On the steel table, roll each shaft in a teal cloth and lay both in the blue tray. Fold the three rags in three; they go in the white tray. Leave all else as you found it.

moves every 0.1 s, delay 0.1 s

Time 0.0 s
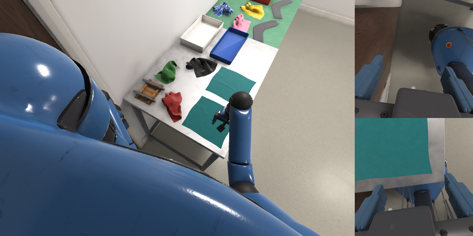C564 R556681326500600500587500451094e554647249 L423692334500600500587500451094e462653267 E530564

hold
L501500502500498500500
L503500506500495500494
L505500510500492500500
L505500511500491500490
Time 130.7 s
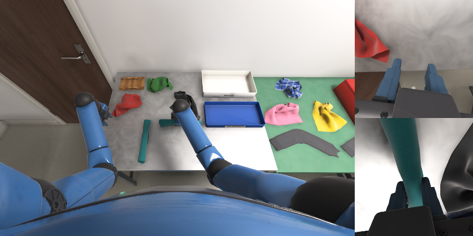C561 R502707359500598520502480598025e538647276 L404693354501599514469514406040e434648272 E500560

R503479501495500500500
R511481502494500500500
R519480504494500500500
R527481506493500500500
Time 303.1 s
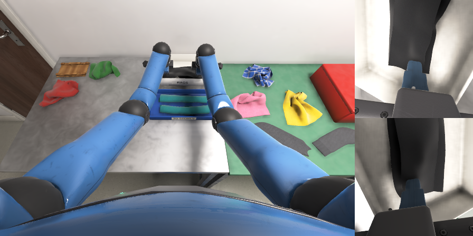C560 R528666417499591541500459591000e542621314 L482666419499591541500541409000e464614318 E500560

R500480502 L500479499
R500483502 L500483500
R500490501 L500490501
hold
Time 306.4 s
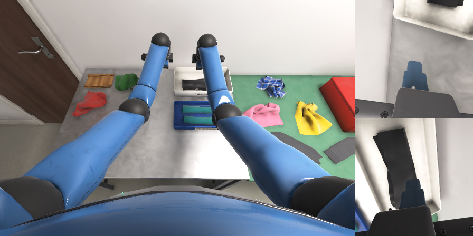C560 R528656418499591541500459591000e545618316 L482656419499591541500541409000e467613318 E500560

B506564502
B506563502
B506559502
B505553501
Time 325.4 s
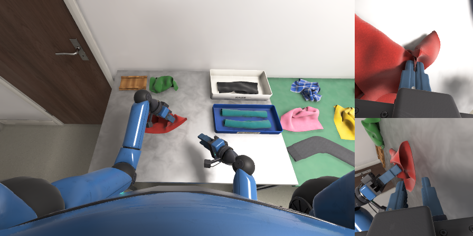C560 R527675322447553566533585458026e549643203 L493688352552585501571457444004e450649274 E500560

R498501514491498510500 L495495500499499501500
R497501516489497511500 L495494501499499501500
R497501516488497511500 L495494500499499501500
R497501516487497511500 L495495500499499501500
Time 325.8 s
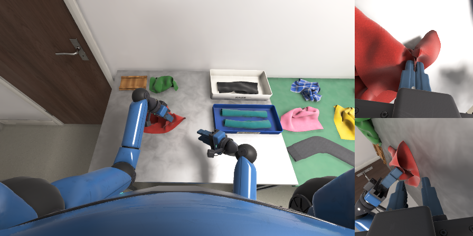C560 R526676327438553557523583448026e548648215 L491686352552586500572457445004e450649274 E500560

R497501516486497510500 L495495499499498501500
R497501516487498509500 L495495500499498501500
R497501515487498508500 L495496500499499502500
R497501514486498507500 L495496499499499502500
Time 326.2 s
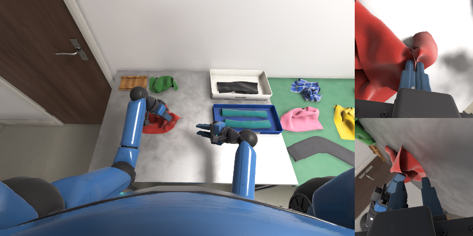C560 R524677335426553542512572431026e551652231 L488684352550587500574458448004e450649274 E500560

R497501514486498506500 L495497499499498502500
R497501514486498506500 L495497500499498502500
R497501514486498506500 L495497500499499502500
R497501514486498505500 L496497499499498502500
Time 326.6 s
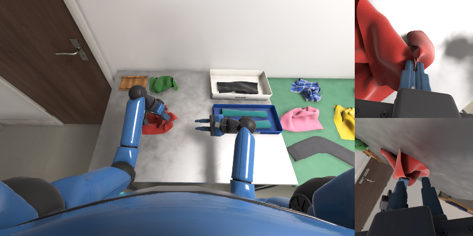C560 R523677342420553528508556417026e554654245 L486682352547588500576459450004e449649274 E500560

R496501514485499504500 L496497499499498502500
R496502513485499503500 L495497499499499502500
R496502514485498502500 L494497499499498502500
R495501515485497501500 L495498499499497502500
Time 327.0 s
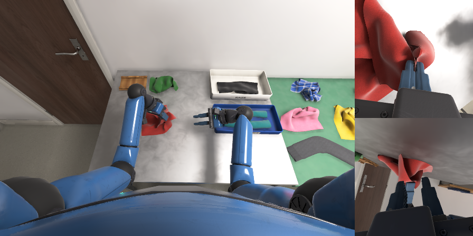C560 R521678347416553516507538408026e556653259 L484681352545589500579461452004e449649275 E500560

R494501515484497500500 L494499499499498502500
R493501515483497500500 L494499499498498502500
R493501514485497500500 L494498499498497502500
R494500511489498500500 L495498500
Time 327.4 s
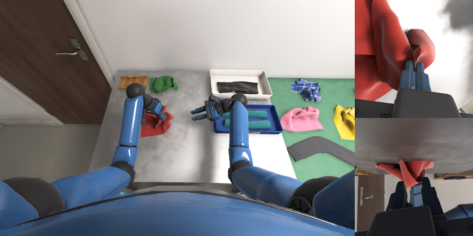C560 R518679354415553496512511401026e558649275 L481681351542591500582462457004e449649275 E500560

R497499506494499500500 L497499500500499501500
hold
R500500499
hold
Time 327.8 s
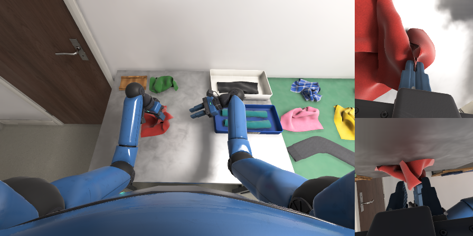C561 R517679357416553491513503401026e558646283 L480680351540591500583463458004e449649275 E500560

hold
L500500500
hold
hold
R499500500503497500500 L500499499500500499500
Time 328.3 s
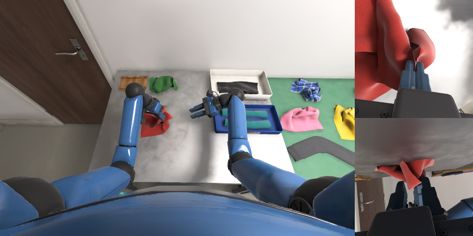C560 R517679357416553491513504401026e558646282 L480680351540591500583463458004e449649275 E500560

R498501501507495501500
R497501502510494501500 L500499500500500499500
R496501502511493502500 L500498500500500498500
R496501502512493502500 L500498500500500498500
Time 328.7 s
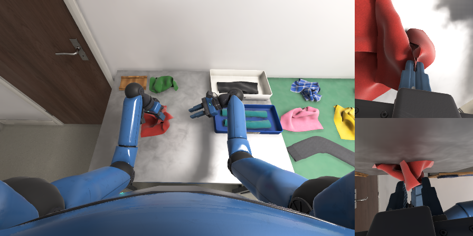C560 R516679357416553490519513403026e558645283 L480680351542591500583462458004e449649275 E500560

R495501501513492502500 L500498499500500498500
R495502501514491502500 L501498499500500498500
R495502502514491502500 L501498499500500498500
R495502502514491502500 L500498500500500498500
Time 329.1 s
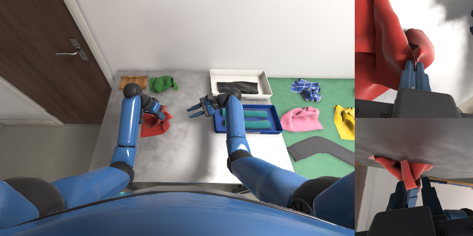C560 R514680358415552490530533410026e557645284 L481679351545590500581459458004e448649274 E500560

R495502502515491503500 L500498500500500498500
R495502501515492503500 L500497499500500498500
R496501501514492502500 L500497499500499498500
R496501501514492502500 L500498500500499498500
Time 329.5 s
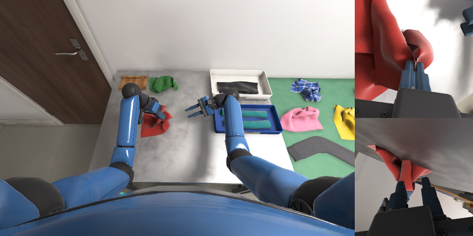C560 R512681359414551490539551423026e557645285 L481679351547588500580457458004e448649274 E500560

R495502501514492502500 L500499500500500498500
R495502501514492502500 L500498500500500498500
R496502502514491502500 L500498499500500498500
R496502502515491503500 L500498499500500498500
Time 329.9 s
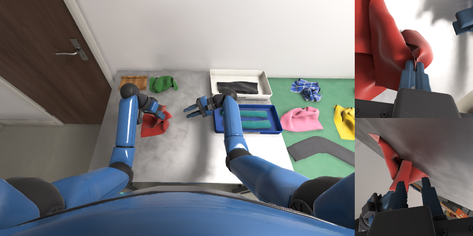C560 R510682359414550490546569444026e556644286 L481678351550587500579455459004e447649274 E500560

R495502501515491503500 L500498500500500498500
R495502501515492502500 L500498500500500498500
R496502501515492502500 L500498500500500498500
R496503501514492502500 L500499500500500498500
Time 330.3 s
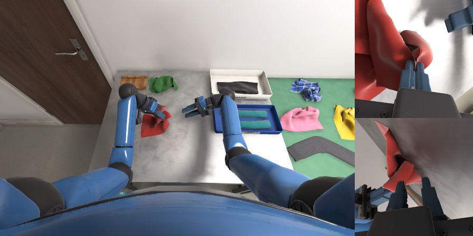C560 R508683360413549490549580465026e555644287 L481677351552585500578452459004e447649274 E500560

R496502501514492502500 L500499500500500498500
R496502501513493502500 L500498499500500498500
R497502501511494502500
R497501500509495502500 L500499500500500499500
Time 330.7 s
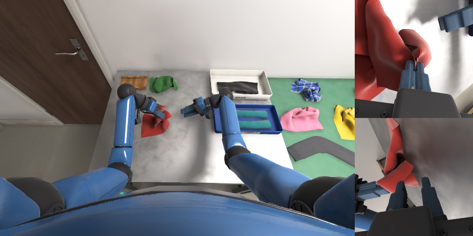C560 R506684361413548490549587492026e555643288 L481676351555583500576450459004e447649274 E500560

R498501500508496501500 L500499500
hold
R500500500501499500500
hold
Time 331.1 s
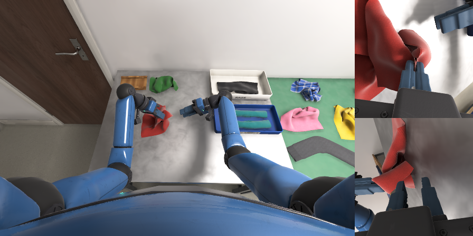C560 R505685361413548490547588505026e555643288 L481676351556583500576449459004e446649274 E500560

hold
hold
R500499500500501500500
R500499499498504500500 L500499500
R500498498496506500500 L500498500
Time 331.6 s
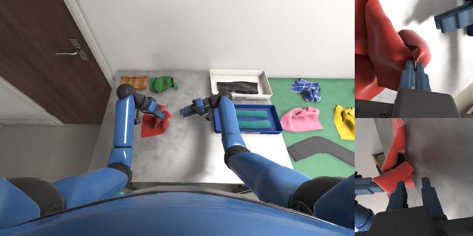C560 R505685361413548490547588505026e555643288 L481676351556583500576449459004e446649274 E500560

R500497497494508500500
R500497497493510500500 L500498500
R500497497492511501500 L500498500
R500497497492511501500 L500498500
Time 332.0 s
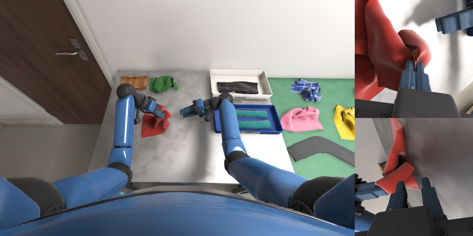C560 R505684360412547496547588494026e555646282 L481676351556583500576449459004e446649274 E500560

R500497496492512501500 L500498500
R500496496491513502500 L500497500
R500496496491513503500 L500497499
R500496496490513504500 L500497499
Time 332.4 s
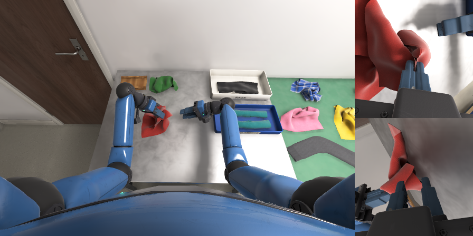C560 R505682358411546507542586471026e555649274 L481675351556583500576449459004e446649274 E500560

R500496496490513504500 L500498500
R501496496490513505500 L500498500
R500496496490514506500 L500497500
R500496496490514506500 L500497500
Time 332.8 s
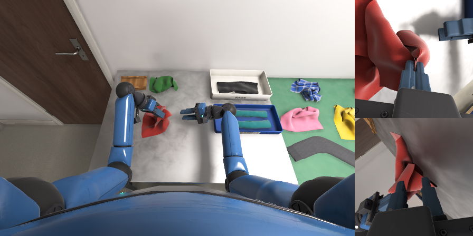C560 R505681357411543517531583453026e555651266 L481674351556583500576449459004e446649274 E500560

R500496496490513506500 L500497500
R501497496490512507500 L500497500
R501498496490512507500
R500498496491512507500 L500498500
